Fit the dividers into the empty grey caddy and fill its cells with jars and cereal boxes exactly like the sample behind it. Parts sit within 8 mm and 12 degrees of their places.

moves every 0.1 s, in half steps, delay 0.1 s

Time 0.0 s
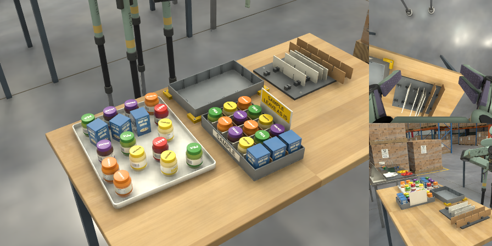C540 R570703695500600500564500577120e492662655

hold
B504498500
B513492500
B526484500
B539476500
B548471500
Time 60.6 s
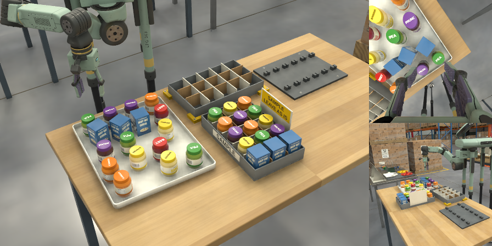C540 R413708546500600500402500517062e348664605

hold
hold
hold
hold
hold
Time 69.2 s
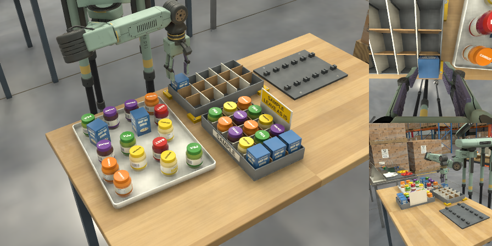C540 R486726599500600500416500446057e406671557

R429486432500494500509e406536514
R423498425500494500500e402540522
R421504426499494502500e394516537
R421506426499492502500e399504547
R421506426499490502500e404490556
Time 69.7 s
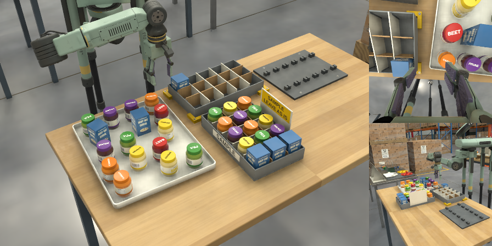C540 R469721583501600500418501443066e382677562

R423506425500488500500e416504553
R422504423498488501500e423502555
R421504426500490500500e432500556
R423504427499490502500e446502548
R420504424498490501500e450502549
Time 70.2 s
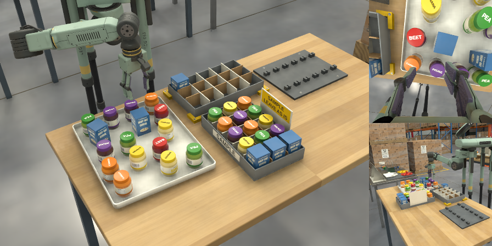C540 R449722564501600500424501435066e361677576

R423506427498492501500e460494546
R423506425498494501500e466498540
R423504425499494502500
R425504427500496500500
R435504436500496500500e486490523
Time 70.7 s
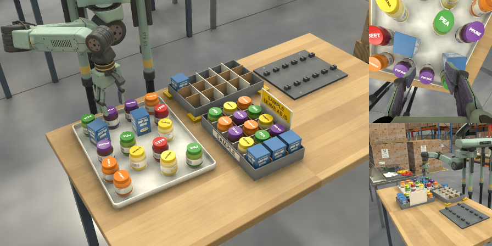C540 R429723545500600500429500430066e350679586

R451504454e492474521
R470500471
R488500487
hold
hold
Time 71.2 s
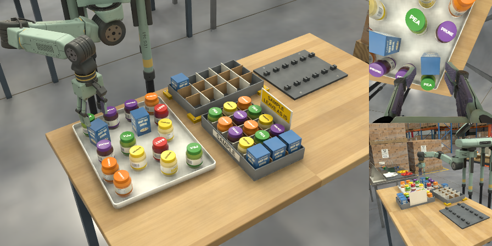C540 R418724534501600500430501429066e348677590

hold
hold
R502512499
R502524499
R501536502
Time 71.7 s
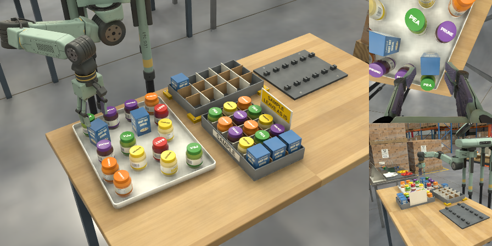C540 R418725534500600500430500429066e348677590

R500540500
R500540500
R500530500
R500516500
hold
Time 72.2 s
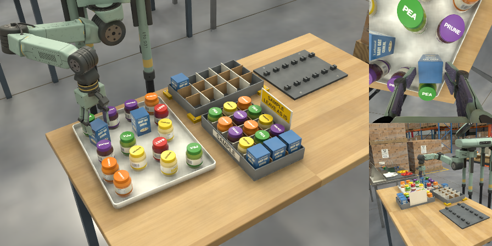C540 R418734534500600500430500429066e347681589

hold
R500500500500500500483
hold
hold
hold
hold
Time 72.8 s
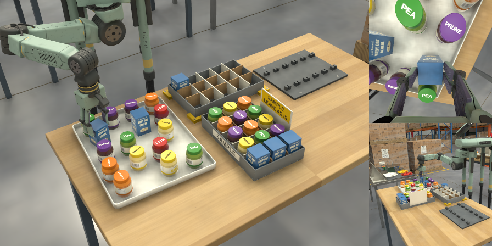C540 R418735534500600500430500429055e347681589

hold
R500496500
R500482500500500500497
R500460500
R502430501
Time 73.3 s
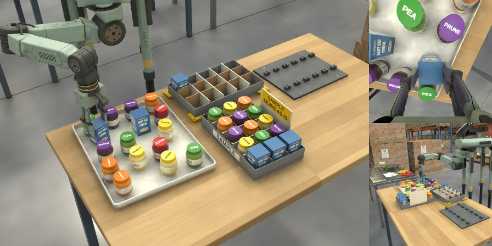C540 R418732534500600500430500429051e347681590

R507408504
R524408516500502500500
R542422529
R563454543501504502500
R580478555501504502500
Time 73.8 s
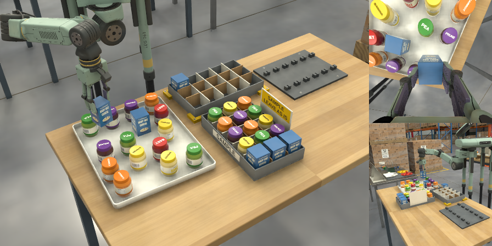C540 R424712538500600500429500429051e351670589

R590494562500506500500
R592498562500506500500
R590500560499508498500e546478467
R592500562501510498500e550502451
R590502562501510498500e557508447
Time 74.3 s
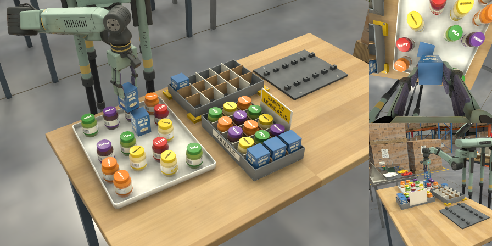C540 R447711554499600499425499434051e361662583

R590502562502510499500e567512440
R593500564500512500500e576496448
R592500562500512500500e582500448
R588500561500510500500e586502453
R589500559501508498500e592510453
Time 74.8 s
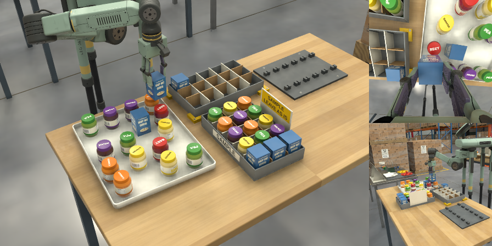C540 R470711570499600499419499442051e379662569

R590500560501508498500e598510458
R590504560e599498470
R580518555500504500500e594500478
R568532546499504498500e585522476
R542544529e554536477
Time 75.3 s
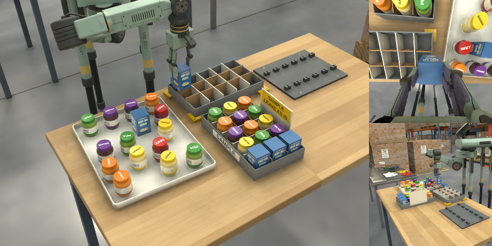C540 R491713585499600500416499446051e404663560

R521544514
R506526505
hold
R500500500500502500500
hold
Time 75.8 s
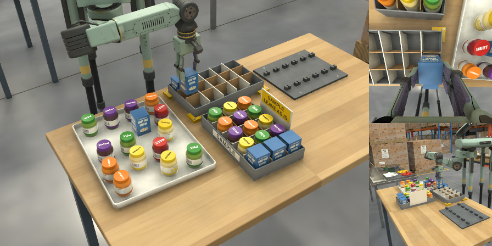C540 R496720588500600500415500447051e412668557

hold
R499510498
R499524496
R498534499
R499538498
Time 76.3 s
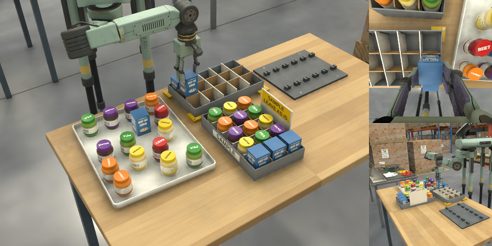C540 R496723587500600500415500447051e411669557

R500542500
R500542500
R501538502
R500530500
R500518500
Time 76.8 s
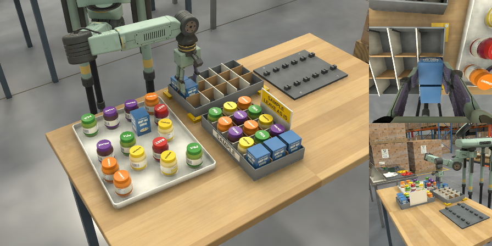C540 R496733588500600500415500447051e411673555

hold
hold
R500500500
hold
hold
hold
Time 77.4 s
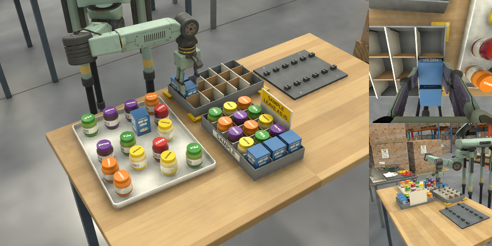C540 R496735587500600499415500447051e411674555

R500500500500500500506
hold
hold
hold
R500492500
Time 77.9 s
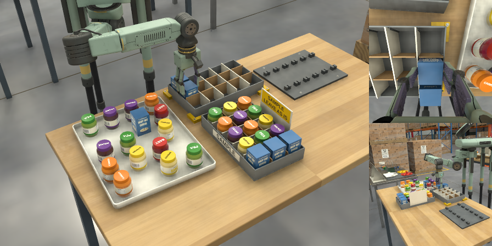C540 R496735587500600499415500447057e412674555

R500474500
R494452494
R480434481
R460434464
R439460445502502499500
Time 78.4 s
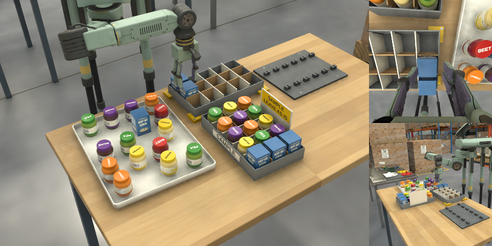C540 R493724585500600499415500447057e409670557

R425488431502504499509
R413504422501504502500e402534515
R413510422499504502500
R413512420499504502500
R413512420500504500500
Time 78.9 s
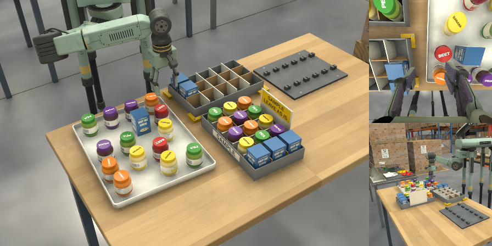C540 R473722567500600500413500450066e387675561

R413512422500504500500e419502544
R422510430e434490543
R437506444499502502500e452492534
R460504464
R482504482
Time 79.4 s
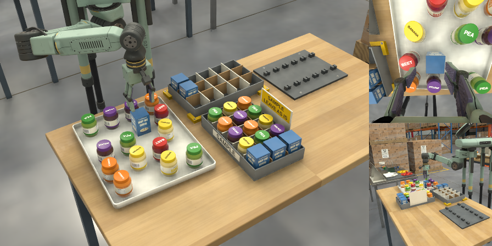C540 R454724550500600500412500452066e368677570

hold
hold
hold
R500500500
hold
R500508500
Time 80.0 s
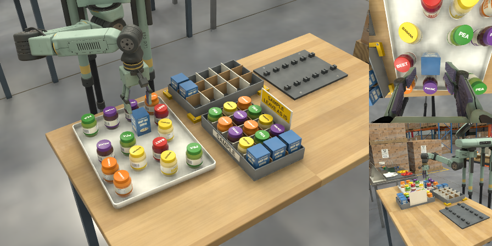C540 R453724548500600500412500452066e367678571

R500520500
R499534498
R499542498500502500500
R500538500
R500532500
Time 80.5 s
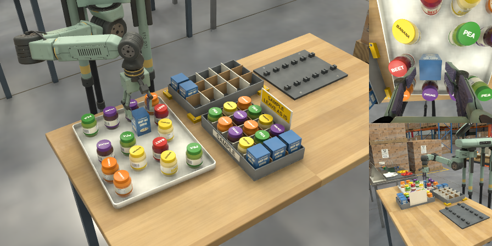C540 R453732548500600500412500453066e366680570

R500518500
R500508500
hold
R500500500500500500483
hold
hold
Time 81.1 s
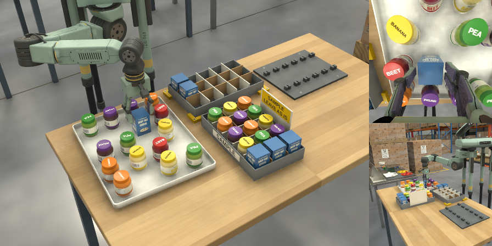C540 R453735548500600500412500453065e366682570

hold
hold
hold
R500498500
R500484500500500500497
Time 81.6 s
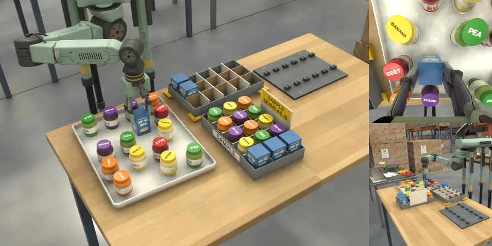C540 R453735548500600500412500453051e366682570

R500462500
R504432501
R510408505
R532412517500498500500
R557434531
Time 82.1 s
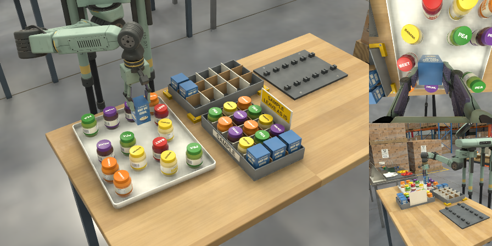C540 R454720549500600500412500453051e368676571

R582462542500498500500
R596484548500498500500
R601498551500496500500e588482465
R601500551
R604500552499496498500
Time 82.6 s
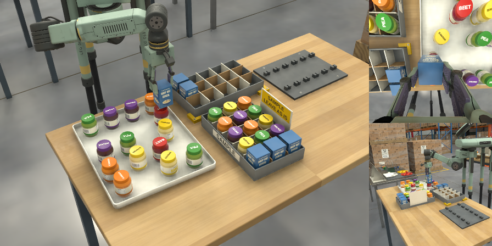C540 R476713560499600500413499450051e385666564

R601500551499496498500
R596508548e598502478
R589518546502496499500e596528473
R567530534e573534478
R537538520e538526486
